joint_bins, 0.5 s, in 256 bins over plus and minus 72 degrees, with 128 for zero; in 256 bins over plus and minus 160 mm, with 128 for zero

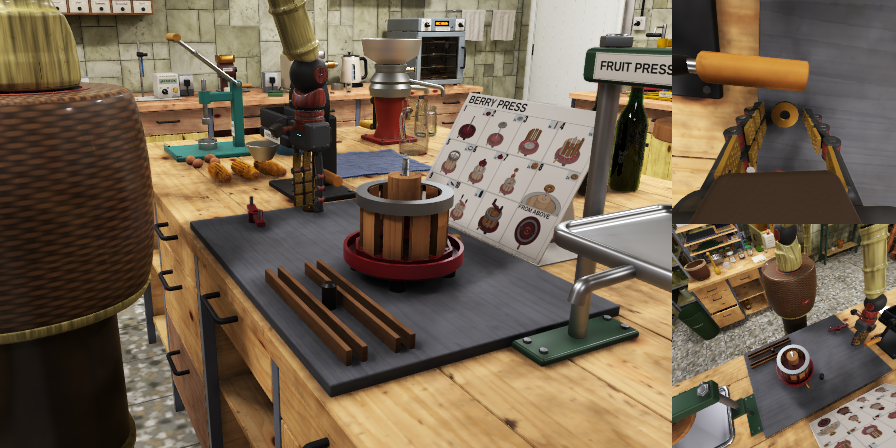R joints -8 40 38 81 0 21 8, 590 81 861, 0 0 -100, 0 -100 0, 54. Torso joints 404. Base. Camera -98 -1048 1234, 53 79 -31, 83 -56 0

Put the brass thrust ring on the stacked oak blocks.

128 128 128 128 128 128 128 28 128 128 128 128
